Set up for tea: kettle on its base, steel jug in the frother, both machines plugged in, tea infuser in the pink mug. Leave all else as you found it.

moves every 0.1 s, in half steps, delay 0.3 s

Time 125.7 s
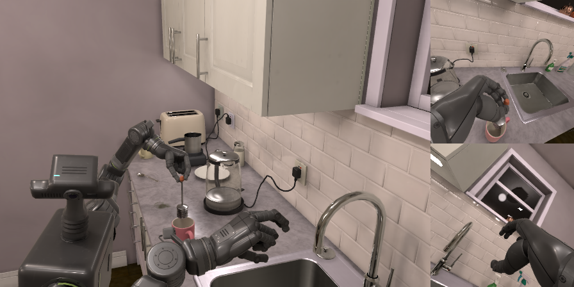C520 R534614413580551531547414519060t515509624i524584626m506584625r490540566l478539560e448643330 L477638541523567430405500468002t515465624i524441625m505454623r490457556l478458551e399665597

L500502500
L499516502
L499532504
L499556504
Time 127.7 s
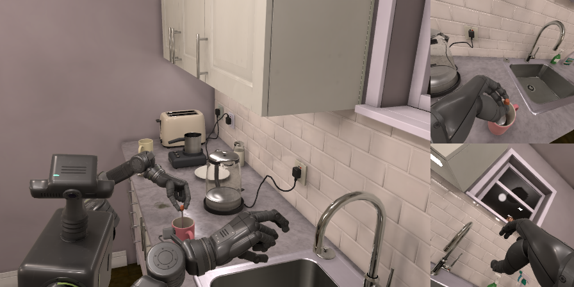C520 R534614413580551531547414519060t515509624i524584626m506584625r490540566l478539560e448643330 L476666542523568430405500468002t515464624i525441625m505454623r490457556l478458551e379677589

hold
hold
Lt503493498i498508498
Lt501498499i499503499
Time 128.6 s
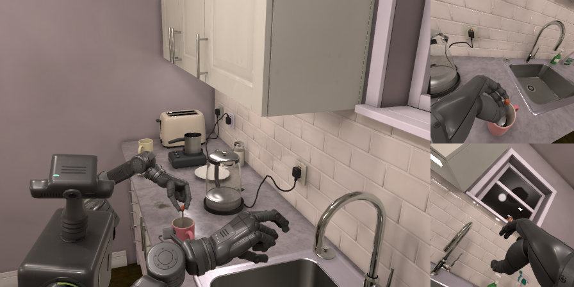C520 R534614413580551531547414519060t515509624i524584626m506584625r490540566l478539560e448643330 L476666542523568430405500468003t515466624i525441626m505454623r490457556l478458551e379676590

Lt500511500i500490500m500482502r500500503
Lt500515500i499486499m500479501r500501504l501502505
Lt500510500i499490499m501482501r500502507l501501504
Li499496500m501489501l501501506
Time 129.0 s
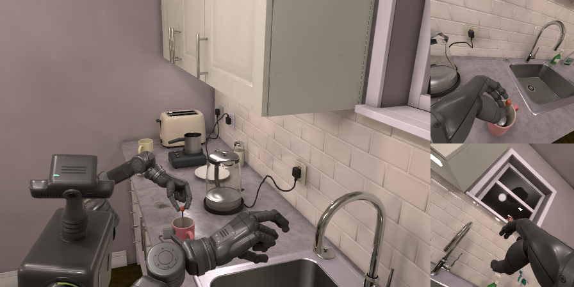C520 R534614413580551531547414519060t515509624i524584626m506584625r490540566l478539560e448643330 L476666542523568430405500468008t515468624i525438626m505451623r490457556l478458551e379676590

Lt500501500r500501505
Lr500500502l500501503
Lr500500502
Lr500500501l500500501
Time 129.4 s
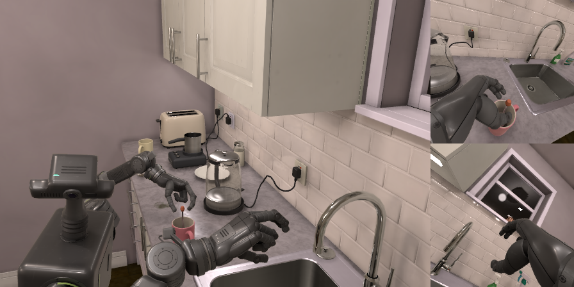C520 R534614413580551531547414519060t515509624i524584626m506584625r490540566l478539560e448643330 L476666542523568430405500468041t515482624i524424625m506427625r490460563l479460556e379676590

hold
L502498501
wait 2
L501498498
L501496498
L499490504e509506502
L497480513
L492462528
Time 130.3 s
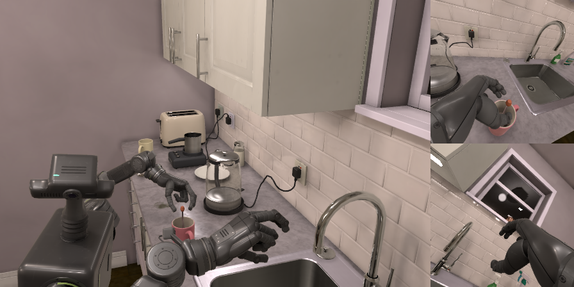C520 R534614413580551531547414519060t515509624i524584626m506584625r490540566l478539560e448643330 L476666542523568430405500468042t515482624i524425626m506425625r490460566l478461559e379676590

L488442542
L484428555
L482422561
L482428558
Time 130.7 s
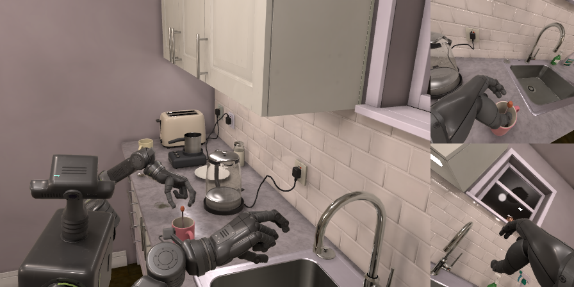C520 R534614413580551531547414519060t515509624i524584626m506584625r490540566l478539560e448643330 L476663543523568430405500468042t515482624i524425626m506425625r490460566l478461559e380677590

L484440549
L490458533e526488509
L495472522
L499486510
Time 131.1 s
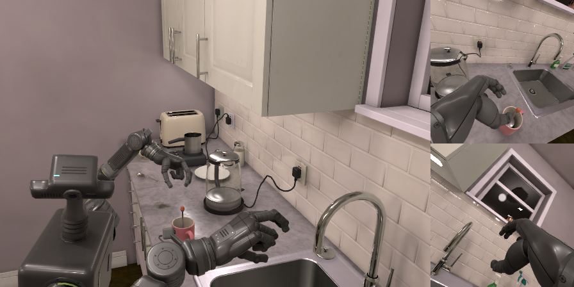C520 R534614413580551531547414519060t515509624i524584626m506584625r490540566l478539560e448643330 L472649554523567430405500468042t515482624i524425626m506425625r490460566l478461559e385674593

hold
hold
L501498498
B499503500
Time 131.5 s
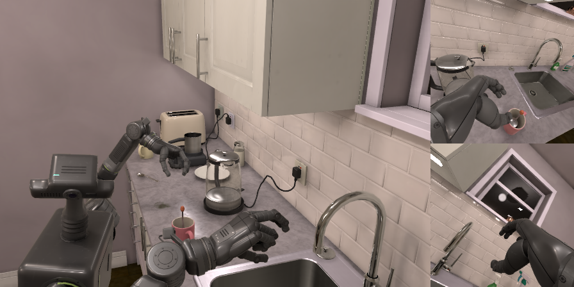C520 R534614413580551531547414519060t515509624i524584626m506584625r490540566l478539560e448643330 L470642561523567430405500468042t515482624i524425626m506425625r490460566l478461559e388672594

B498508500
B496514500
B495520500
B493526500
B492532500
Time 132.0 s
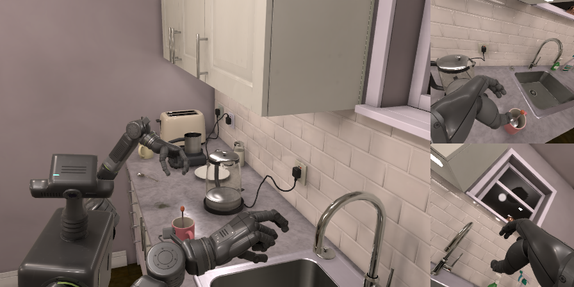C520 R533615414580551532547414519060t515509624i524584626m506584625r490540566l478539560e447643331 L470641562523568430405500468042t515482624i524425626m506425625r490460566l478461559e388672595

B490537500
B489542500
B488546500
B487552500
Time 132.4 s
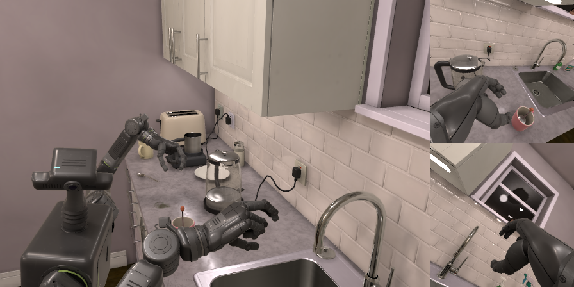C520 R529615426580551532547414519060t515509624i524584626m506584625r490540566l478539560e444643341 L466641574523568430405500468042t515482624i524425626m506425625r490460566l478461559e385672605

B485555500
B484559500
B484562500
B483564500
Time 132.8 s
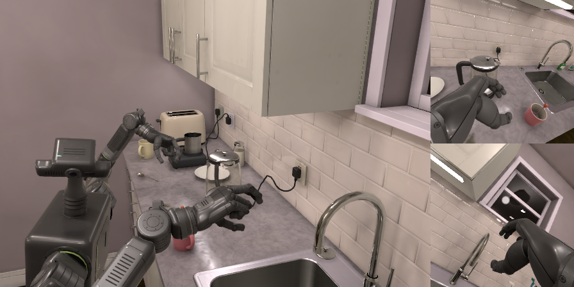C520 R523615445580551532547414519060t515509624i524584626m506584625r490540566l478539560e438643360 L459641593523568430405500468042t515482624i524425626m506425625r490460566l478461559e378672624

B482568500
B482569500
B482571500
B481572500
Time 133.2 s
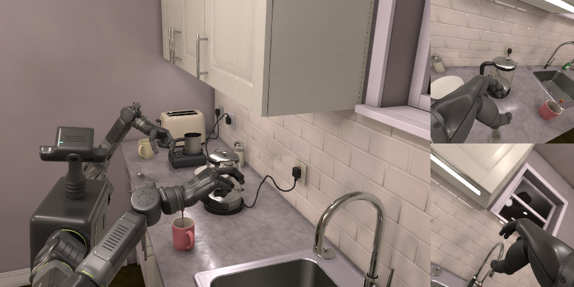C520 R514615471580551531547414519060t515509624i524584626m506584625r490540566l478539560e429643385 L450641619523568430405500468042t515482624i524425626m506425625r490460566l478461559e370672649

B481573499
B481573499
B481572500
B481570500
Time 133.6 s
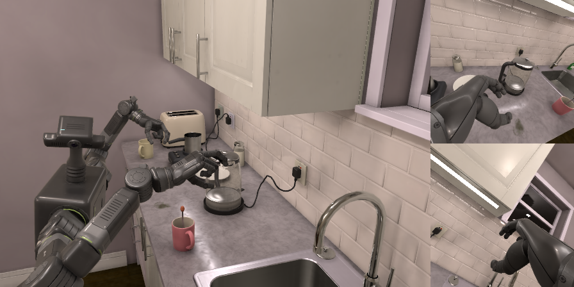C520 R504615500580551531547414519060t515509624i524584626m506584625r490540566l478539560e420643413 L441642648523568430405500468042t515482624i524425626m506425625r490460566l478461559e360672677

B482569500
B483567500
B483564500
B484561500
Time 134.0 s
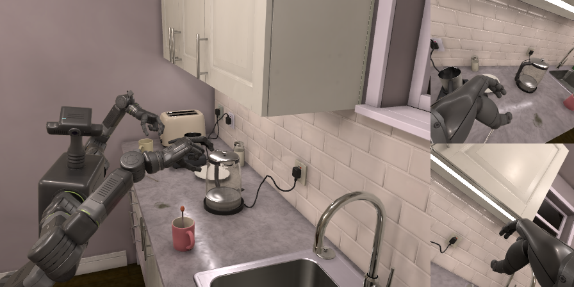C520 R496614526580551531547414519060t515509624i524584626m506584625r490540566l478539560e410643443 L432642674523567430405500468042t515482624i524425626m506425625r490460566l478461559e351672707

B485557500
B486554500
B487549500
B488545500
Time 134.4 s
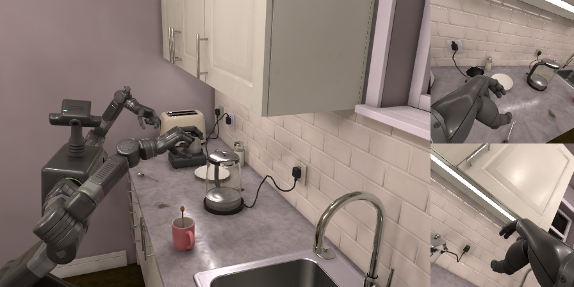C520 R486614555580551531547414519060t515509624i524584626m506584625r490540566l478539560e401643469 L422642703523567430405500468042t515482624i524425626m506425625r490460566l478461559e342672733

B489539500
B491535500
B492529500
B494524500
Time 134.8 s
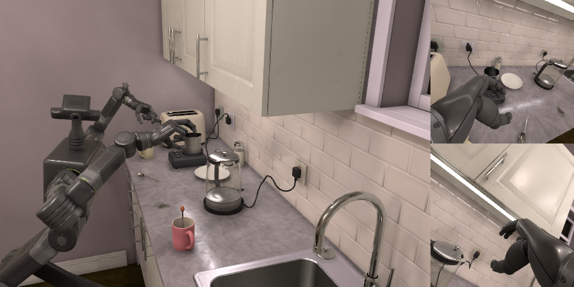C520 R479614575580551531547414519060t515509624i524584626m506584625r490540566l478539560e394643489 L416642723523567430405500468042t515482624i524425626m506425625r490460566l478461559e335672753

B495518500
B497512500
B499505500
hold
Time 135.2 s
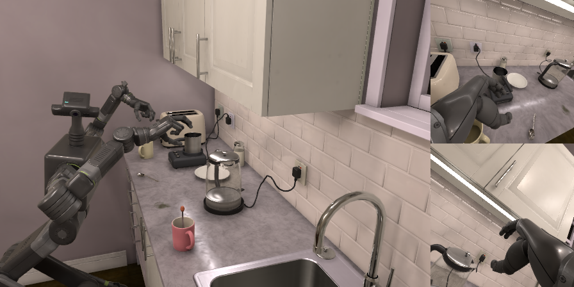C520 R476614585580551531547414519060t515509624i524584626m506584625r490540566l478539560e389643502 L412642733523567430405500468042t515482624i524425626m506425625r490460566l478461559e331672766

hold
hold
hold
hold
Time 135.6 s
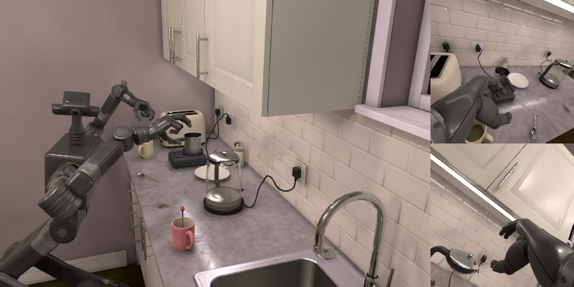C520 R475614588580551531547414519060t515509624i524584626m506584625r490540566l478539560e389643505 L411641736523567430405500468042t515482624i524425626m506425625r490460566l478461559e330672769

hold
hold
hold
L515500505500494500500t500503500i500496500m500496500
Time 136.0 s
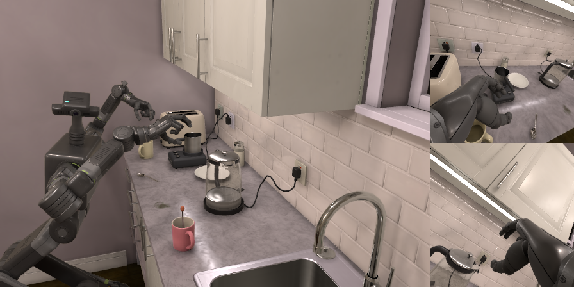C520 R475614588580551531547414519060t515509624i524584626m506584625r490540566l478539560e389643505 L411642736523567430405500468042t515482624i524425626m506425625r490460566l478461559e330672769

L531504513498486499500t500509500i500490500m500491500
L553508522500476497500t500509500m500491500
L569510528498468496500
L580512532498462496500t500503500
L583514535498458496500i500499500
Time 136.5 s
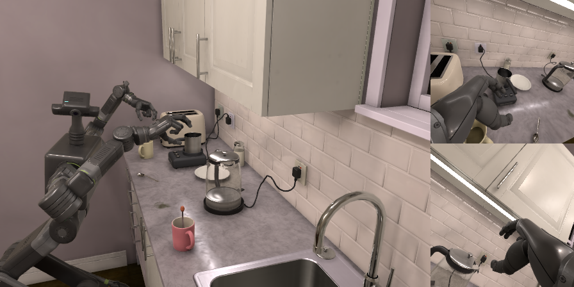C520 R475614588580551531547414519060t515509624i524584626m506584625r490540566l478539560e389643505 L415642738528567431407500463054t515487624i524418626m506419626r490460566l478461559e330672769

L585514536497458495500
L585512533498458493500e532482512
L585512533498458493500e541480511
L588512533500458494500e551478512
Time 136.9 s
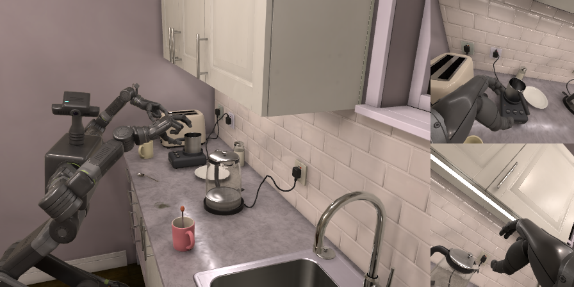C520 R475614588580551531547414519060t515509624i524584626m506584625r490540566l478539560e389643505 L431645745546565440420502440062t515492624i524415626m506415626r490460566l478461559e332668770

L586514535498458496500
L586514535498458496500
L586512535497458495500
L589512534497456495500
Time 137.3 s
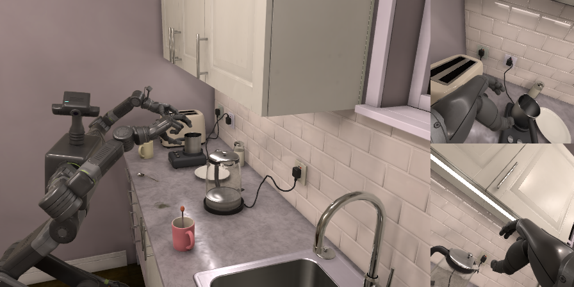C520 R475614588580551531547414519060t515509624i524584626m506584625r490540566l478539560e389643505 L449647752563563454439503421062t515492624i524415626m506415626r490460566l478461559e339664772

L588512533498456493500
L588514533500458494500
L588514533498458496500e596480490
L588512533498458496500e599474483
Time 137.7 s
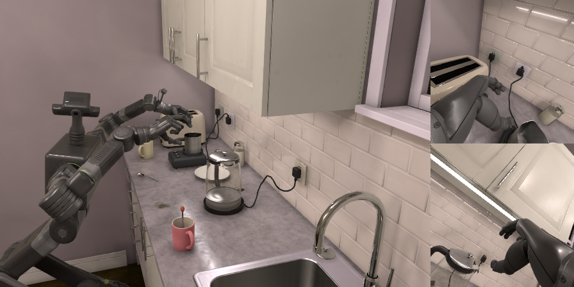C520 R475614588580551531547414519060t515509624i524584626m506584625r490540566l478539560e389643505 L467650760576560473464503407062t515492624i524415626m506415626r490460566l478461559e353660773

L586510532500458494500
L586510535498458493500
L585514533497458495500
L583512532498460496500
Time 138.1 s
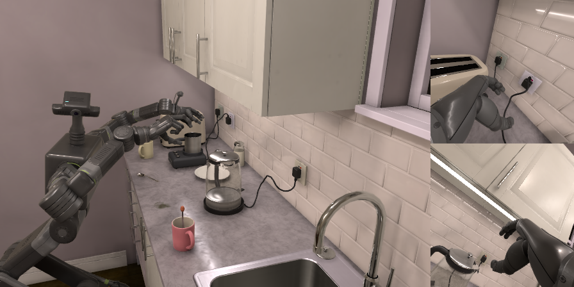C520 R475615588580551531547414519060t515509624i524584626m506584625r490540566l478539560e389643505 L484653768582557495492503400062t515492624i524415626m506415626r490460566l478461559e372656771

L573510526498464496500
L558506521498470496500
L539504515500478497500
L524500512501486498500
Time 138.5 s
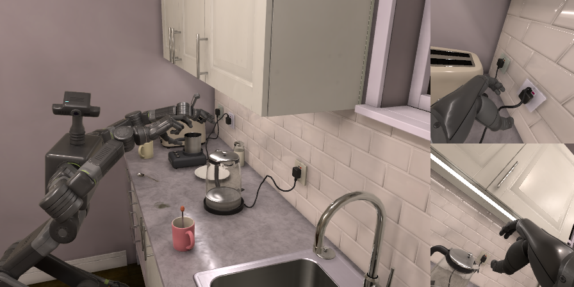C520 R475615588580551531547414519060t515509624i524584626m506584625r490540566l478539560e389643505 L500656774583555514516501401062t515492624i524415626m506415626r490460566l478461559e392653764

L509498505
L502498501
hold
hold
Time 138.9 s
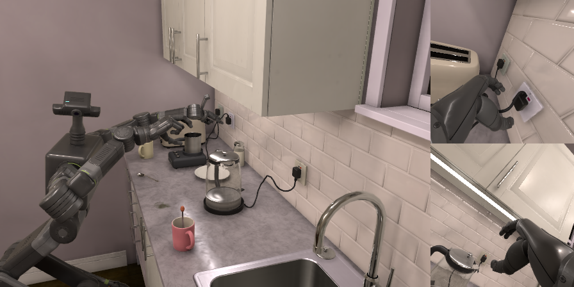C520 R475615588580551531547414519060t515509624i524584626m506584625r490540566l478539560e389643505 L509657778580553527531500405062t515492624i524415626m506415626r490460566l478461559e404653756

hold
hold
L496496499
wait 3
L513498506498500499500t500497500i500502500m500503500e511492491
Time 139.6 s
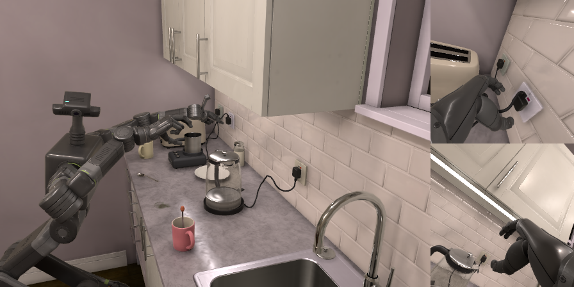C520 R475615588580551531547414519060t515509624i524584626m506584625r490540566l478539560e389643505 L509657778580553527532501405062t515492624i524415626m506415626r490460566l478461559e405653755

L529498512t500495500i500504500m500505500
L541498514t500495500i500504500m500505500
L539498513t500495500i500505500m500505500
L535498512t500501500i500501500m500501500
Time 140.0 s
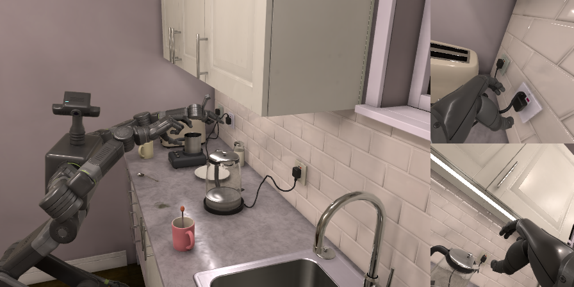C520 R475615588580551531547414519060t515509624i524584626m506584625r490540566l478539560e389643505 L511657779580553527532500405060t515491624i524416626m506417626r490460566l478461559e405652755

L525496508t501491499i500505499m500505499r500500499l501500499
L515496505t500499500i500502500m500501500r500500499l501500500
L503496503498498499500t500493499i500504499m500505499
Lt500501500i500500501m500499500r500500501
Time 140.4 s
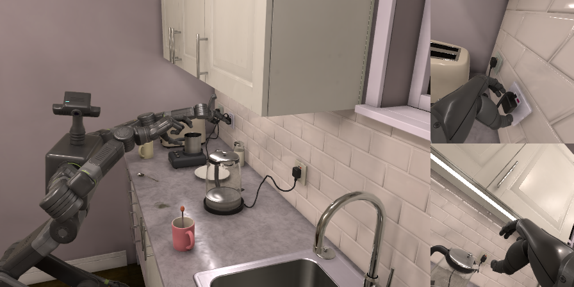C520 R475615588580551531547414519060t515509624i524584626m506584625r490540566l478539560e389643505 L518657781580553527532500405051t515486624i524420626m506421626r490460566l478461559e411651749

hold
Li500499500
Lt500496500i500506499m500504500
hold
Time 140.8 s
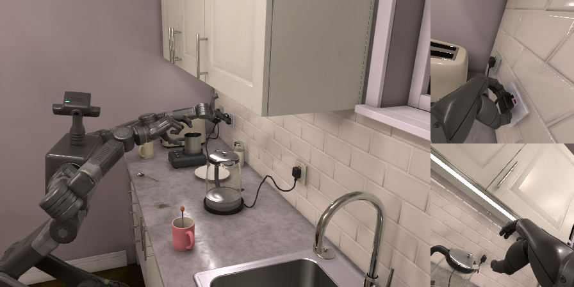C520 R475615588580551531547414519060t515509624i524584626m506584625r490540566l478539560e389643505 L520657782580553527532499405043t515482624i524423626m506424625r490460566l479461559e414651747

Lm500505500
Lt500497500i500504500m500504500
Lt500497500m500504500
Lt500501500i500501500m500505500
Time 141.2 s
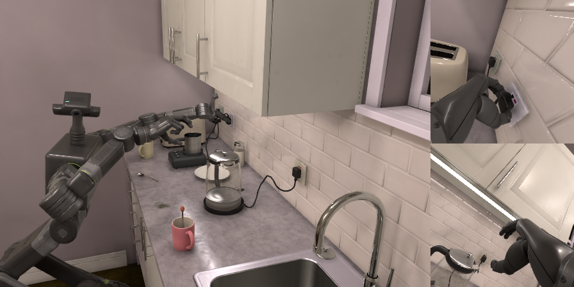C520 R475615588580551531547414519060t515509624i524584626m506584625r490540566l478539560e389643505 L520657782580553527532499405038t515480624i524427625m506426625r490460566l479461559e414651747

Lt500494499i500502499m500503499r500500499
Lt501480495i499509498m500509497r500500497l500500498
Lt503467489i498515496m499515494
Lt503464487i498517495m499517493r500500497l501500497
Li498517495r500500497
Li498518495m499518493r500500497l501500497
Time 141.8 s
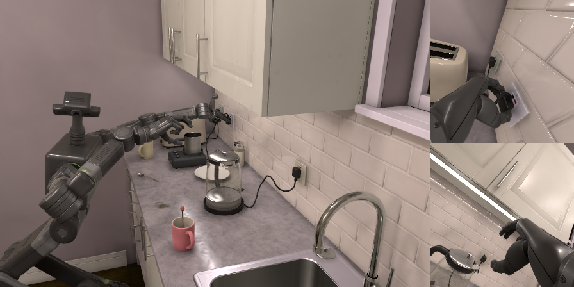C520 R475615588580551531547414519060t515509624i524584626m506584625r490540566l478539560e389643505 L520657782580553527532499405032t515477624i524430625m507431625r490460565l479461559e414651747

Lt504465486r500500497
Lt504464486i498519495m499519493r500500497l500500498
Ll500500498
Lr500499497
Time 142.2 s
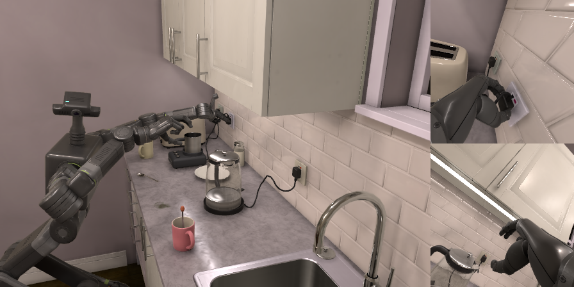C520 R475615588580551531547414519060t515509624i524584626m506584625r490540566l478539560e389643505 L520657782580553527532499405030t515476624i523431625m506431625r490460561l480461555e414651747

hold
Lt504463485i498520494m500519492l500499499
L487498497
L472498492r499499499l500499499
L462498489500500500500
L455496485
L465494488t503462485m498520492r500499499l500499499
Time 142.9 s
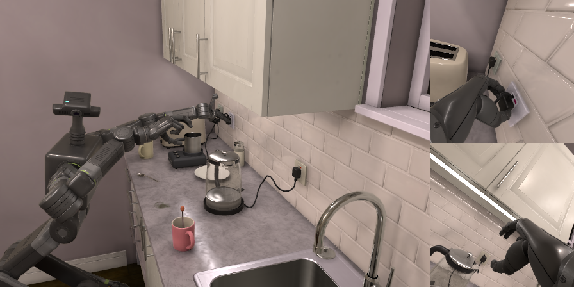C520 R475615588580551531547414519060t515509624i524584626m506584625r490540566l478539560e389643505 L520657782580553527532499405030t516476624i524431625m506431625r491459557l479460552e413651748

hold
L501500498
hold
hold
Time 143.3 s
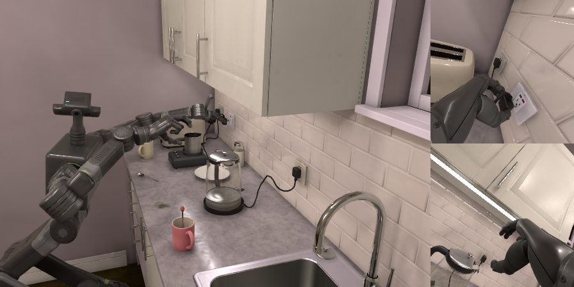C520 R475614588580551531547414519060t515509624i524584626m506584625r490540566l478539560e388643505 L514657780580553527532499405030t515476624i524431625m507431626r490458557l479459552e408652753

hold
hold
L502494501503500503500
L507494504505500507500
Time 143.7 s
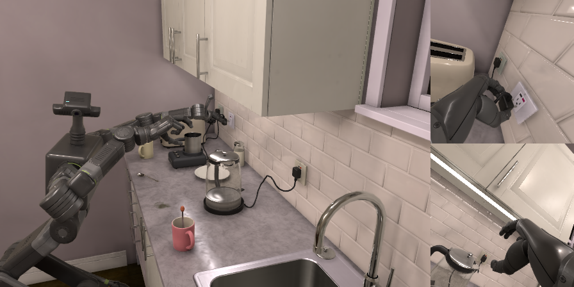C520 R476615588580551531547414519060t515509624i524584626m506584625r490540566l478539560e389643505 L514657780580553527532499405030t515476624i524431625m505431626r490458556l478459551e408652752

L513494503506498508500
L513494503505498507500
L513494503
L513494506
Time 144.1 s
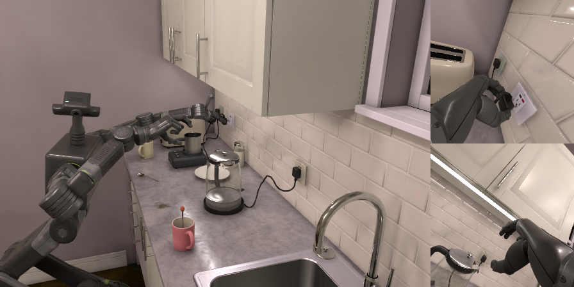C520 R475615588580551531547414519060t515509624i524584626m506584625r490540566l478539560e389643505 L515657781579554528532501405030t515476624i524431625m505431626r490458556l478459551e409652752

L513496506e514488483
L513498506e513492485
L509498505
hold
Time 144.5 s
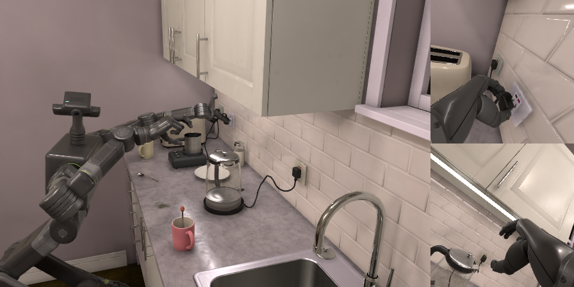C520 R475615588580551531547414519060t515509624i524584626m506584625r490540566l478539560e389643505 L518656781577556529533504406030t515476624i524431625m505432626r490458556l478459551e413651748

hold
hold
hold
L509498505
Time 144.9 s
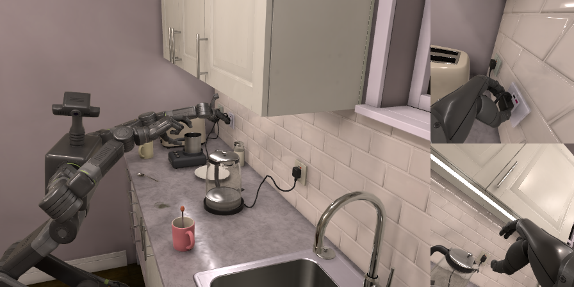C520 R475615587580551531547414519060t515509624i524584626m506584625r490540566l478539560e389643505 L519656782577556529533504406030t515476624i523431625m505432626r490458556l478459551e414650746

L515498507
L519498509500502500500
L522498508
L525500511
L525500511503502500500
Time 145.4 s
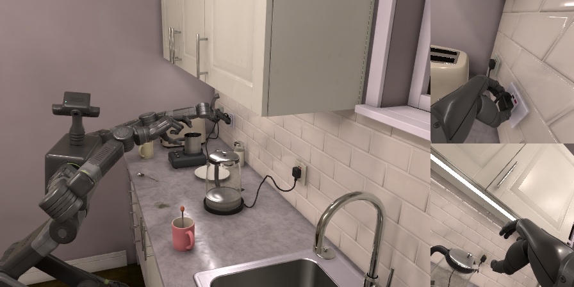C520 R475615587580551531547414519060t515509624i524584626m506584625r490540566l478539560e389643505 L520656782577556529533504406030t514476624i523431625m505432626r490458556l478459551e415650745

L522500508
hold
hold
hold
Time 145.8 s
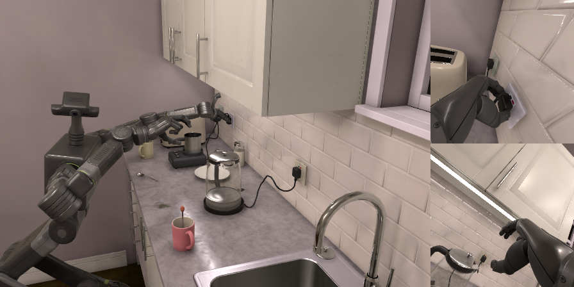C520 R474614587580551531547414519060t515509624i524584626m506584625r490540566l478539560e389643505 L521656783577557528532503405030t513476624i523432625m504432626r490458556l478459551e417650743

L510498503
L502496501
L496496502
L491494498501500498500
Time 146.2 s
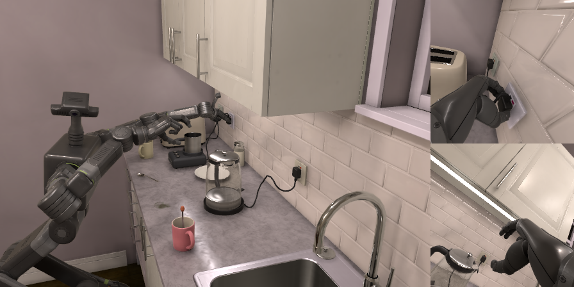C520 R474614587580551531547414519060t515509624i524584626m506584625r490540566l478539560e389643505 L521656783577557528532503405030t512476624i522432625m504432626r490458556l478459551e417650742

hold
hold
hold
L493492499
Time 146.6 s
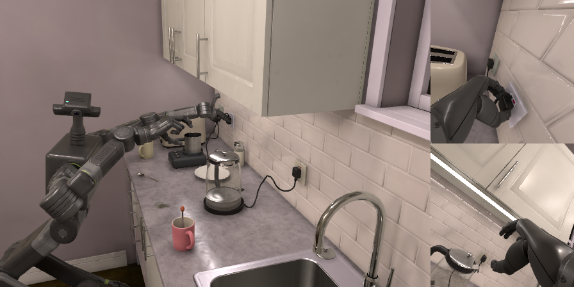C520 R476615588580551531547414519060t515509624i524584626m506584625r490540566l478539560e389643505 L521656783578557528532503405030t515476624i523432625m505432626r490458556l478459551e415650745

L491492498
hold
Lt503461485i498521493m500520491r500499500
hold
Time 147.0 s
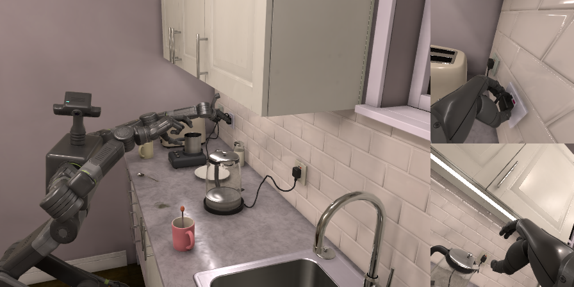C520 R476615588580551531547414519060t515509624i524584626m506584625r490540566l478539560e389643505 L521656783578556528532503405030t515476624i523432626m505432626r490458556l478459551e415650746

hold
Lt502470491i498516496m500516494
Lt500489498i499505499m500505498
L493492499t500501500i500499500m500499500
L496494499i500499500m500499500
Lt500501500i500498500m500498500
L498498499t500501500i500497500m500497500
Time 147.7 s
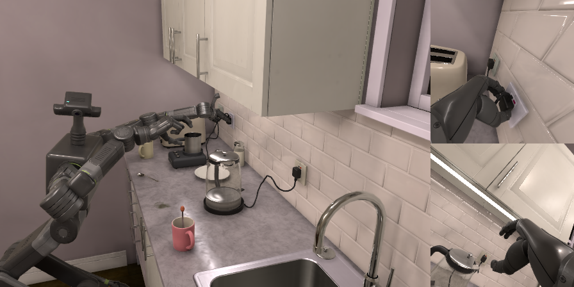C520 R475615588580551531547414519060t515509624i524584626m506584625r490540566l478539560e389643505 L521656783578556528532503405032t515478625i523431626m505431626r490457556l478459551e414650746

L500500500t501504499i500495499m500495499r500501501l500501501
Lt501509499i500490499m501491499r500500503l501502503
L497500500t500512500i500486500m501487500r500501504l500502505
L491498498t500509500i500490500m501490500
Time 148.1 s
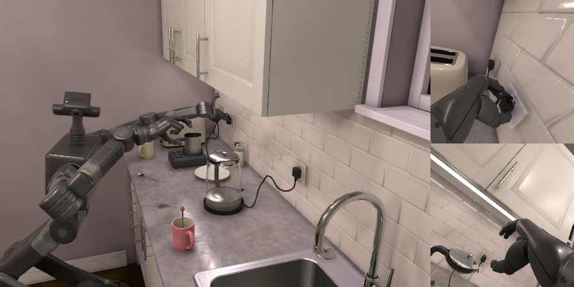C520 R475615588580551531547414519060t515509624i524584626m506584625r490540566l478539560e389643505 L520656783578556528532503405036t514480625i524429626m505429626r490457556l478459551e415650746

L474498493t500504500r500503504
L459498486r500502504l501500502
L449498485e455500540
L448498484r500500502l500500502
